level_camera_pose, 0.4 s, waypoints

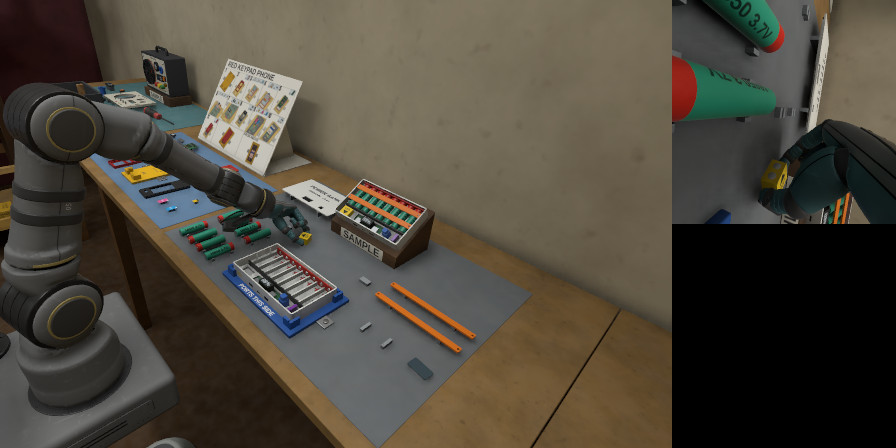R -46 497 757, 65 71 -26, 36 1 93, 15, tips 13 21 104, 13 58 105, 6 38 53. Base. Camera 508, 3 52 86, 100 -6 0
R488624439565571474536501593015t500500500i500500500m500500500 B500500500

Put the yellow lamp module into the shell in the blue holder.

R488624439565571474536501593021t500496500i500504500m500500503
